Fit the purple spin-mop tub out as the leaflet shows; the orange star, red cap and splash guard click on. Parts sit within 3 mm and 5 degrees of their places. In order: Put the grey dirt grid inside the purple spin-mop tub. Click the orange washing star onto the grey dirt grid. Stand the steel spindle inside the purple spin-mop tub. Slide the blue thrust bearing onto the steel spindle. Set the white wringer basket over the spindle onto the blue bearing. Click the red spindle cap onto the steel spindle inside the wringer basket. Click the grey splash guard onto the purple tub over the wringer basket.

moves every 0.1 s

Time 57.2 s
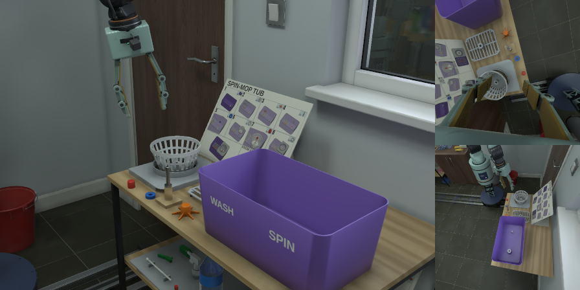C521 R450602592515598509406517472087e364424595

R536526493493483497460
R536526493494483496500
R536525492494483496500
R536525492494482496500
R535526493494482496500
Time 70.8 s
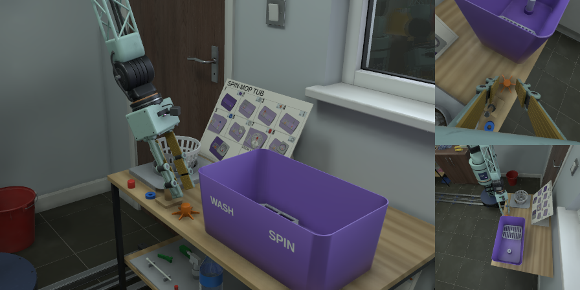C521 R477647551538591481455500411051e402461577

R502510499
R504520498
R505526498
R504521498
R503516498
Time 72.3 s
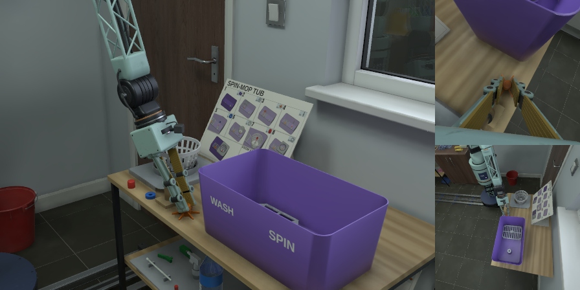C521 R480659550538591481455500411026e409471575

R500498500
R500489500
R500479500
R500475500
R500479500
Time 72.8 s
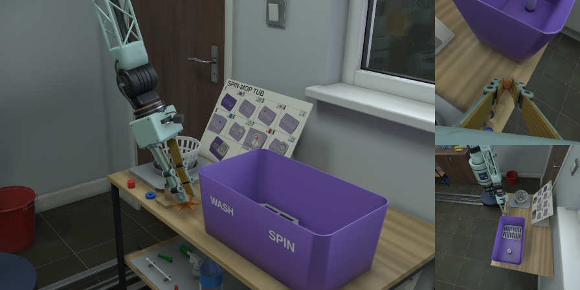C521 R480651550538591481455500411026e405465576

R500489500
hold
hold
R500486500500500499500
R500469500501499498500
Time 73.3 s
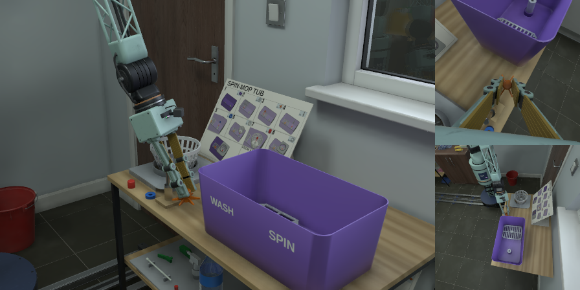C521 R480645550539590481455501411026e403462577

R500454500502498498500
R503448499503497497500
R505444497503497497500
R507443496503497497500
R512451495503498498500
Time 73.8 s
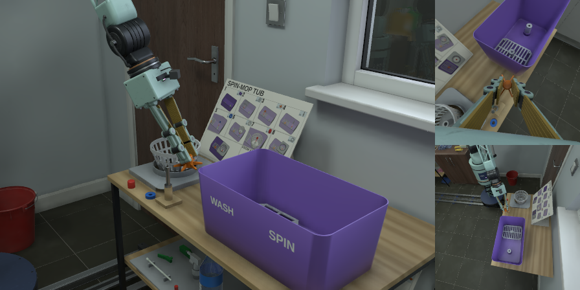C521 R482618549544589487459507409026e387444577

R515459494503498499500
R520466492502498499500
R531474486502498500500
R546482481501499500500
R552497477500499502500
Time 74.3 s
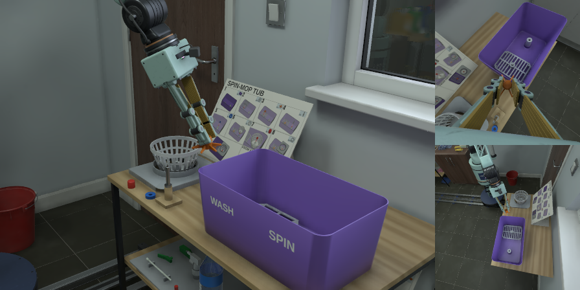C521 R495605544543590491462510408026e383441574

R552507477499499501500
R550517478498500500500
R548525479497500499500
R542534481496501499500
R535542484495501498500
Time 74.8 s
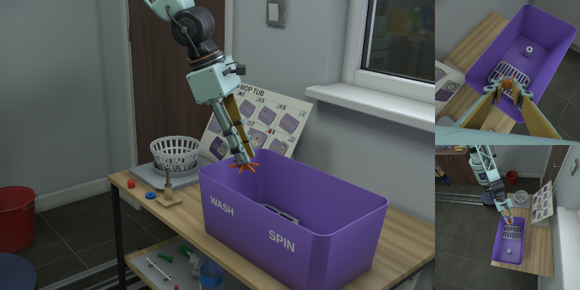C521 R522616532538592490462505408026e400462568

R526550488495501498500
R518552491495501498500
R511548495
R505539498
R501527500498500498500
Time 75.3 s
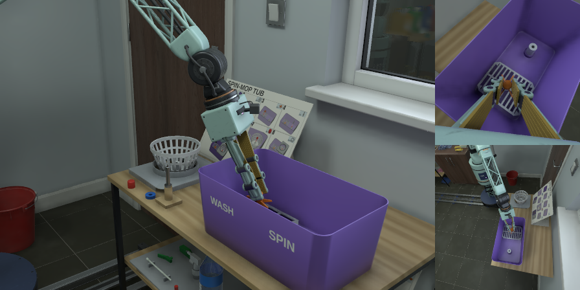C521 R529639528538591485461501408026e413481566

R500518501
R500509501
hold
R499501500
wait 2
R500501500
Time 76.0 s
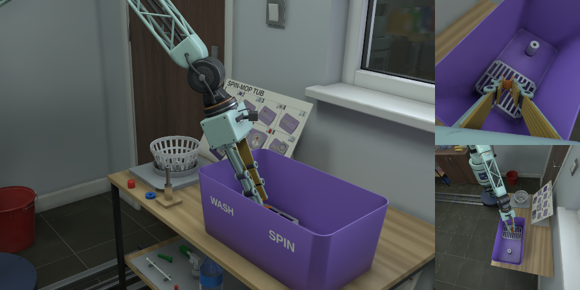C521 R529642528539591484461500408026e414484566

R500504500
R499508500501500500500
R499510500
R499511500
R500511500
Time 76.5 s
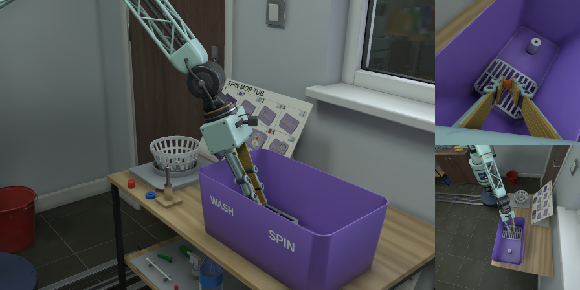C521 R528646528539591485461501408026e415486565

R500511500
R500510500
R500511500
R500516500
R500520500
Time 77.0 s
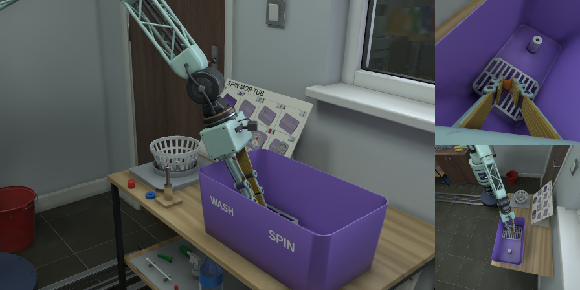C521 R528649528540591485461501408026e416488565

R500521500
R500519500
R500513500
R500506500
R500500500
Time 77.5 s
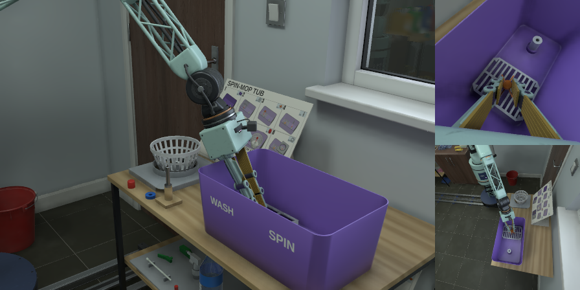C521 R528649528540590485461501408026e416488565

R500497500
R500496500
hold
hold
R500498500
R500501500500500500518
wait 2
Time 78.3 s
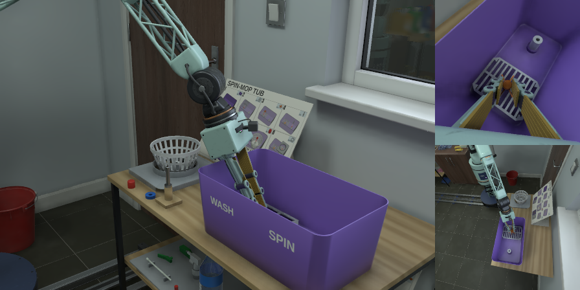C521 R529649528539591485461501408026e416488565

hold
hold
hold
R499498501
R497487501
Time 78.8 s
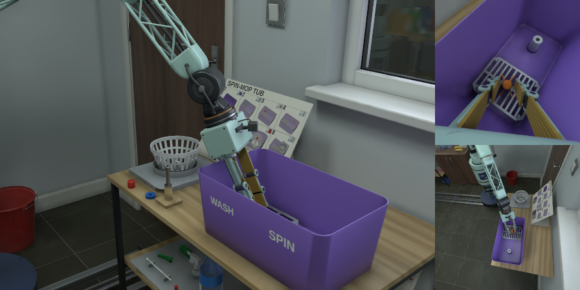C521 R528648528539591485461501408044e416488565

R494474502
R491459504500499499500
R488451506500499499500
R483448508499499498500
R478451511499498497500
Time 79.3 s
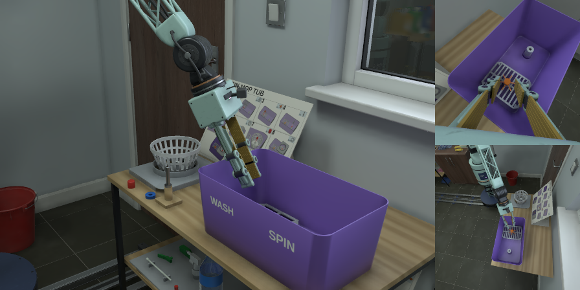C521 R522626531543589484463501407044e406470568

R471458516500498496500
R465463519500498496492
R460472523500498495500
R457482526500498495500
R454492528499498495500
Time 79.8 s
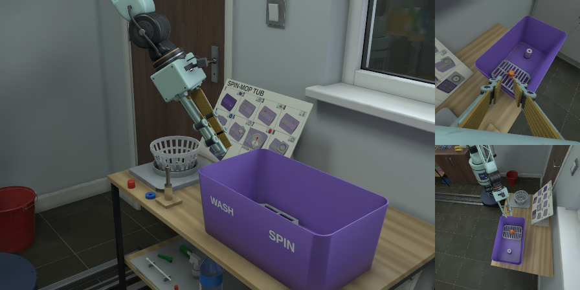C521 R504611541553584485466504406036e389447574

R453499529498498496500
R453506530498498496500
R454511530498499496500
R455515529498499496500
R456519528497499496500
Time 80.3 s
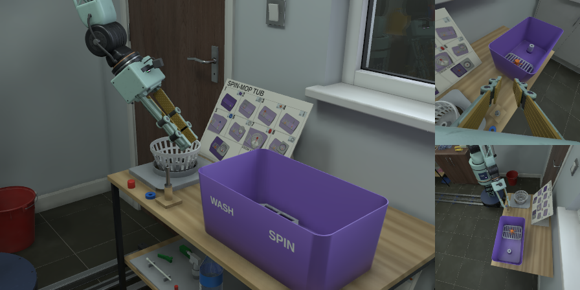C521 R478614557563576482469503405036e383440582

R456522527497499496500
R458525527498500497500
R465528523498500498500
R474529518498500499500
R486528510499500500500
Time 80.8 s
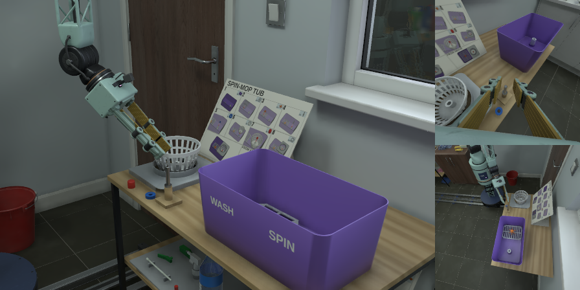C521 R460626569567571479470500405036e392447588

R495522505500500500500
R500512501500500500500
hold
hold
hold
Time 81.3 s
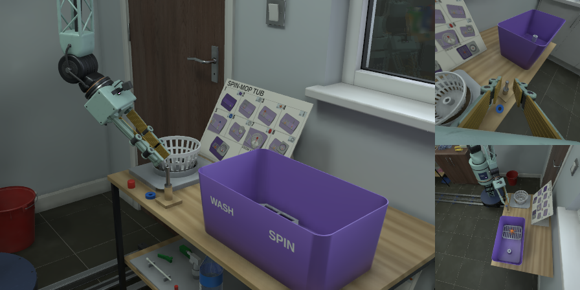C521 R459631569567571479470500405036e398453588

R505511499
R509522497
R512529496
R509526497
R507520498
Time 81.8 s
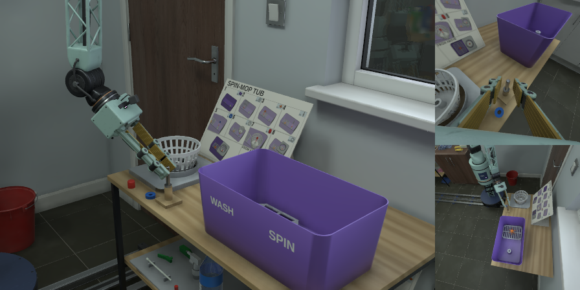C521 R464642568567571479470500405036e405462586

R505515498
R502507499
R501502500
hold
R500500500500500500464
hold
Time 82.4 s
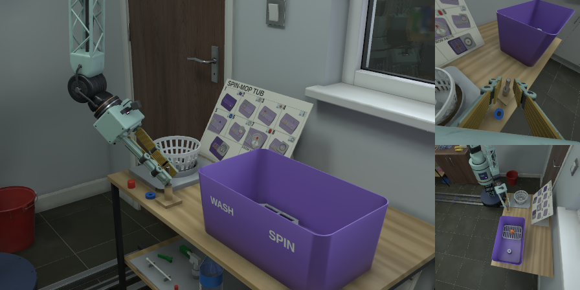C521 R465644568567571479470500405036e408466586

hold
hold
hold
hold
R500499500
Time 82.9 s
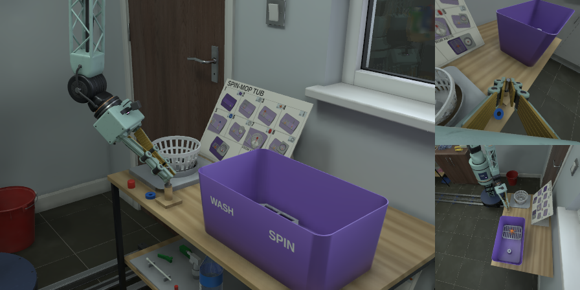C521 R465645568567571479470500405011e408467586

R500492500
R500483500
R500475500
R500471500
R500475500
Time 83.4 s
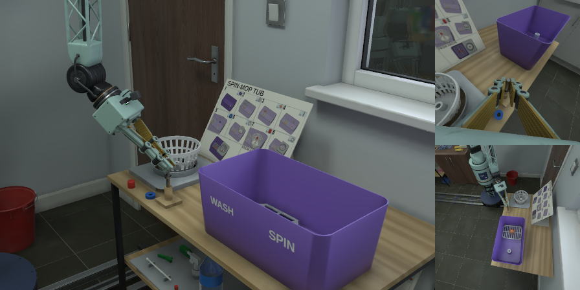C521 R465635567567571479470500405011e401458587

R499482501
R500492500
R500497500
hold
hold
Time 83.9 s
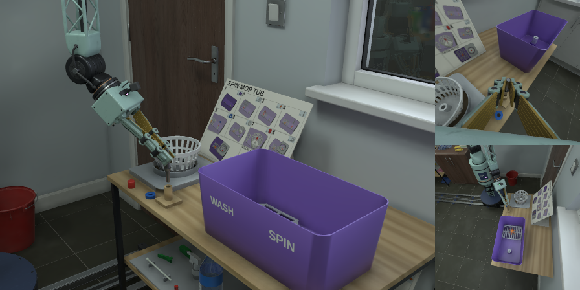C521 R465631568567571479470500405011e398453587

hold
hold
R500487500501500500500
R502472499502499499500
R504458496503498500500
R510452492504498500500
